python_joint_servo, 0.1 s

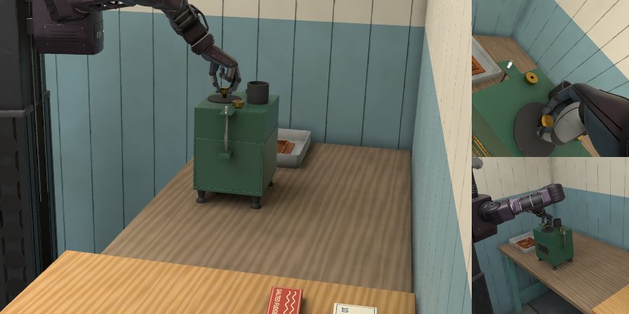R joints 109 45 -124 130 44 -67 100, 464 -120 283, 4 1 -100, 100 -1 4, 18, tips 13 22 105, 21 52 105, 4 53 106, -9 36 47, -18 35 43. Torso joints 711. Base. Camera 513 -1968 683, -1 95 -30, 100 2 3
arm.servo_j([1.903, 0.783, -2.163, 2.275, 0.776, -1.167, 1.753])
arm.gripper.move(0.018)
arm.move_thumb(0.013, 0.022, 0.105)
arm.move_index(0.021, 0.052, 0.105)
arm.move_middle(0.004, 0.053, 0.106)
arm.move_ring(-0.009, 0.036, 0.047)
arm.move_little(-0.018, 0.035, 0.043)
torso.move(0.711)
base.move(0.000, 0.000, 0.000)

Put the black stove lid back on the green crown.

arm.servo_j([1.902, 0.783, -2.163, 2.276, 0.774, -1.167, 1.754])
arm.gripper.move(0.027)
arm.move_thumb(0.013, 0.017, 0.105)
arm.move_index(0.021, 0.059, 0.105)
arm.move_middle(0.004, 0.059, 0.106)
arm.move_ring(-0.008, 0.035, 0.047)
